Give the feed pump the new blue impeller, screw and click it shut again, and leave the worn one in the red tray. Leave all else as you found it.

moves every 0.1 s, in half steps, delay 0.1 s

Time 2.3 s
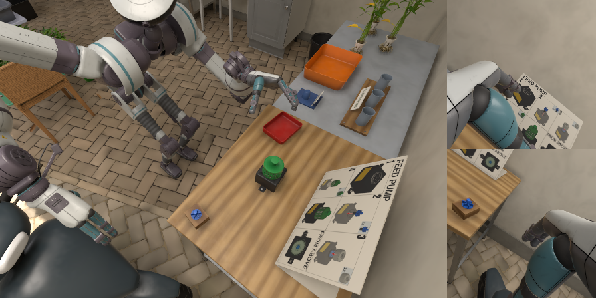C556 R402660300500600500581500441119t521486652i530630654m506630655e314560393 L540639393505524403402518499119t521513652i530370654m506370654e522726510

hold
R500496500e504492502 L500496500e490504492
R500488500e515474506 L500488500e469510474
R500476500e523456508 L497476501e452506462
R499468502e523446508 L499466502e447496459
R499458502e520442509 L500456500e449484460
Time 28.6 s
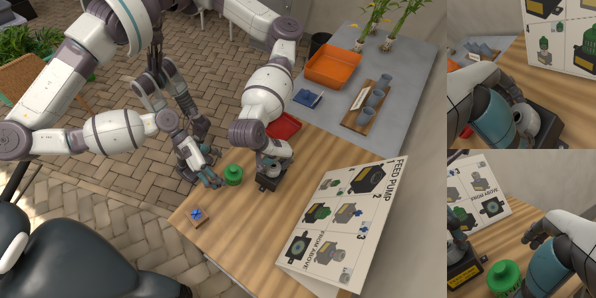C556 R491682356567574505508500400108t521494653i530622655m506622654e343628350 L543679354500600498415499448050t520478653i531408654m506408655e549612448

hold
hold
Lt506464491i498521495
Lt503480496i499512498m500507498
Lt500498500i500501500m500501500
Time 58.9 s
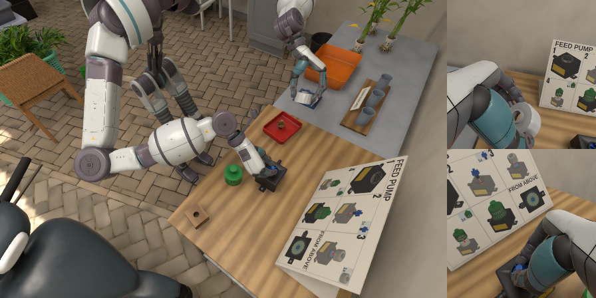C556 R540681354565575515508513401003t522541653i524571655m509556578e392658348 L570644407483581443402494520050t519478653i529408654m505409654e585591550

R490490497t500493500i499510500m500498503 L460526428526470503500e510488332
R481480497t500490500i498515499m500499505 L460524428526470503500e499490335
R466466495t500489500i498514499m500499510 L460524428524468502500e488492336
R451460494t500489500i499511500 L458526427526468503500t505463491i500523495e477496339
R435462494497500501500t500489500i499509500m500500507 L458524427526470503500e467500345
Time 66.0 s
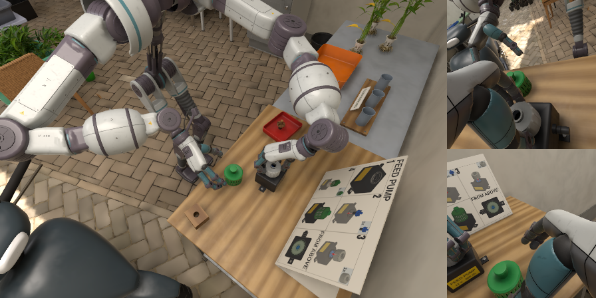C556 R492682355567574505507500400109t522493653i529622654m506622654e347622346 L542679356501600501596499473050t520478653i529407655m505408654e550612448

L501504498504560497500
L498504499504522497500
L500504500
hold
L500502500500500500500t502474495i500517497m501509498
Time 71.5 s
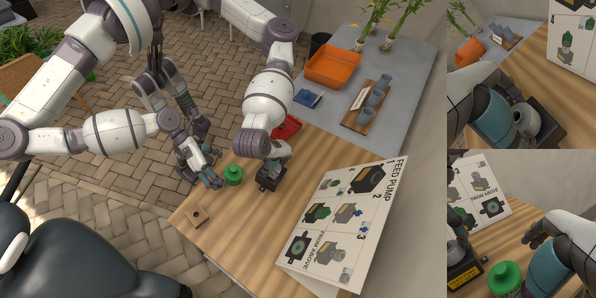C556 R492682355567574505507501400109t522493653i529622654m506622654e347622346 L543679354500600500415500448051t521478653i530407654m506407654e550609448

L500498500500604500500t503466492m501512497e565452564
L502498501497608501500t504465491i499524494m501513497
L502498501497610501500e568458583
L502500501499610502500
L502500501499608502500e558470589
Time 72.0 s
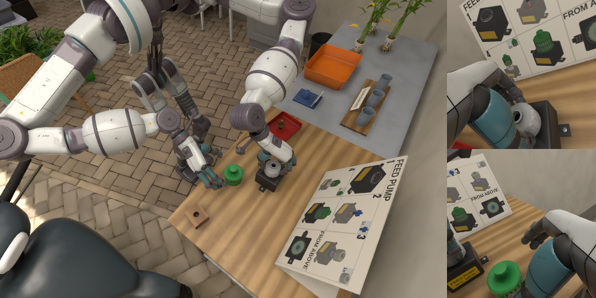C556 R492681355567574505507500400109t522493653i529622654m506622654e346621346 L542679354500600501410500543049t522478653i530409654m506409654e567598467

L502500501499608502500
L504500502496602503500e542482578
L504500502496594503500e530474562
L504500502498582504500e516462536
L504498500498568504500
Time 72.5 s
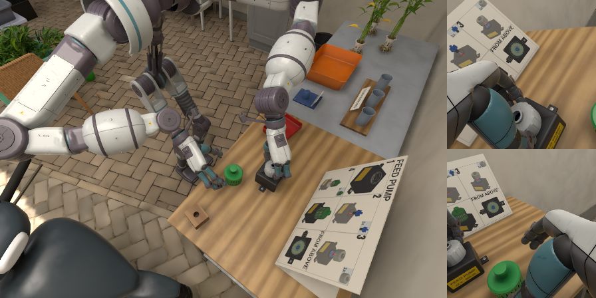C556 R492682355567574505507500400109t522493653i529622654m506622654e346622346 L541679355501600501478499598049t523478653i530408654m506409654e576590483

L504498500498556504500
L504498500499552502500t500465491
L504498500499552502500
L505498498499550502500e501528503
L505498498499550502500
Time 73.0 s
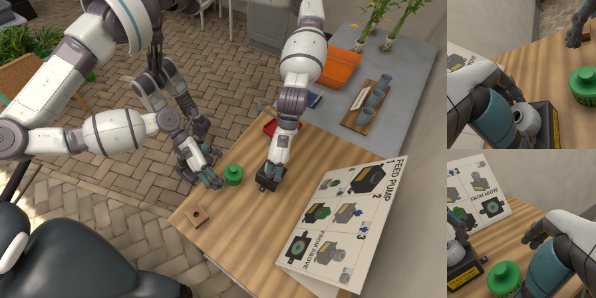C556 R492682355567574505507500400109t522493653i529622654m506622654e346622346 L541679355501600500528499596049t523478653i530408654m506409654e577592485

L505498498499552502500e496578500
L504498500501554503500
L504498500501562503500
L505500498500570500500
L504500500500578500500
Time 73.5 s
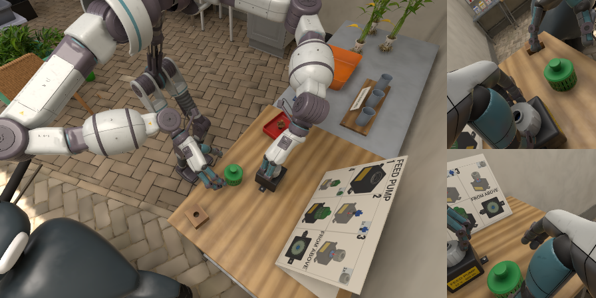C556 R492682355567574505507500400109t522493653i529622654m506622654e347622346 L542679356501600500574500567049t523478653i530408655m506408655e573609480

L504500500502588501500e452522417
L505500498502596501500
L505500498502604501500e424494385
L504500500503608499500
L503500499503608499500e401476381
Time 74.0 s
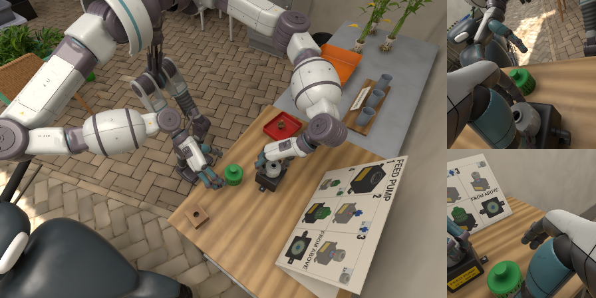C556 R492682355567574505507500400109t522493653i529622654m506622654e347622346 L542679356500600498596500473049t521477653i530408654m505408655e557611456

L503500499504598497500
L501498498504560497500
hold
hold
hold
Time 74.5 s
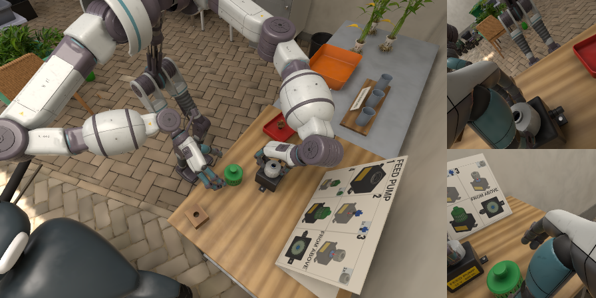C556 R492682355567574505507500400109t522493653i529622654m506622654e347622346 L543679356500600500580500441049t521478653i530408655m505408655e544608442

Lt501475495i499517496m501509497
L500496500t500493499i500505499m500503499
L500496500500502500500t500501500i500499500m500499500
hold
L500498500500500500500
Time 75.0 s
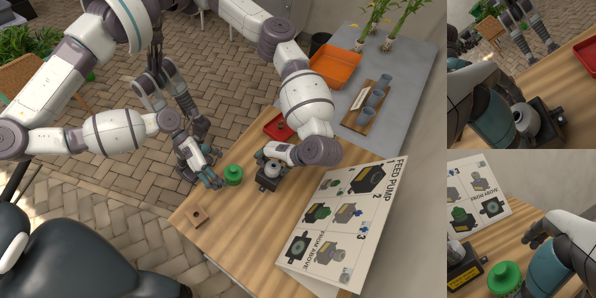C556 R492682355567574505507500400109t522493653i529622654m506622654e346622346 L543679356500600500580500440054t521480653i530406655m505406655e544608442

Lt500501500i500499500m500499500
Lt500503500i500497500m500497500
L500498500500492500500t500507500i500493500m500493500
L500500500500456500500i500493500m501493500
L500502500500416500500t501503500i500496500m501496500e575514576
L503502504499394502500
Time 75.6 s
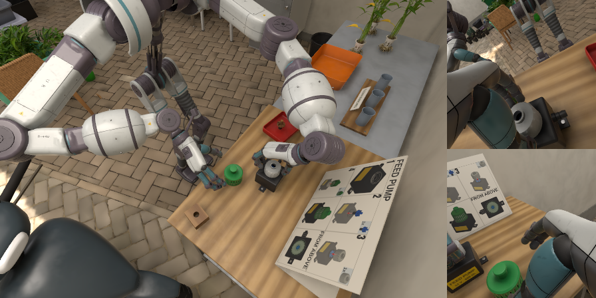C556 R492682355567574505507501400109t522493653i529622654m506622654e346622346 L542679355502600500595499468067t521486653i530398655m506398655e551610450

L503498504499390502500e593514617
L501496503498394504500
L498496499496398503500e570496609
L496500498496408503500
L498496499496418503500e545458573
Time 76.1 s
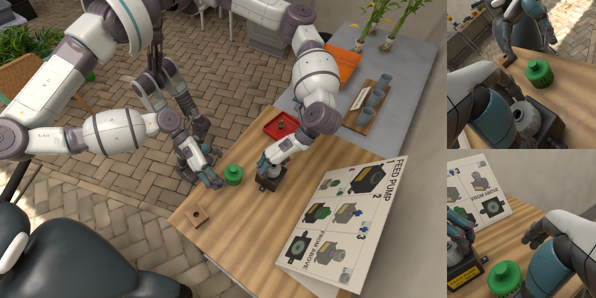C556 R492682355567574505507500400109t522493653i529622654m506622654e346622346 L542679355502600502581498558067t522486653i530398655m506398655e571609477

L500500500496424503500t500499500
L500498500497432501500e524438539
L497502501497442501500
L500498500497446501500
L498500499497446501500e506470510
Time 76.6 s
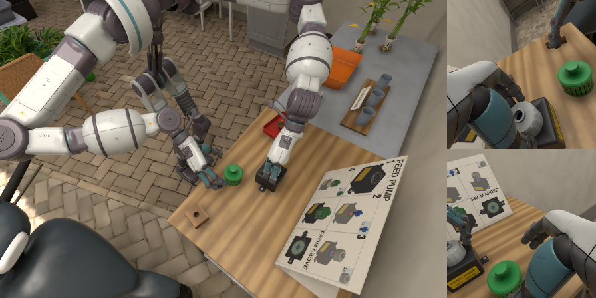C556 R492682355567574505507500400109t522493653i529622654m506622654e346622346 L542679355500600501533499594066t522485653i530398655m506398655e577594485

L498500499500446500500e505508512
L499504502500444500500e504546514
L503502499500442500500e500568512
L501500498499440497500e494574503
L501500498499430497500
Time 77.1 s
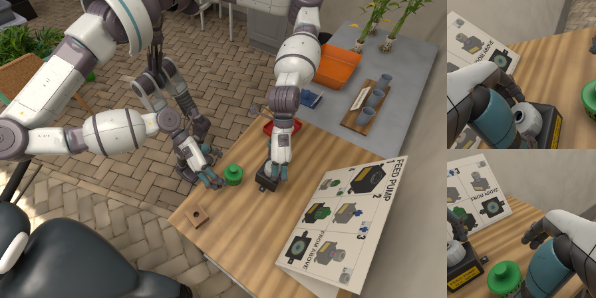C556 R492682355567574505507500400109t522493653i529622654m506622654e347622346 L542679355499600501481499598066t522485653i530398655m506398655e577605487

L499500497501422498500
L499502497501412498500
L498502499502400496500e460522428
L500502500504392497500
L501500498504390497500e440522405
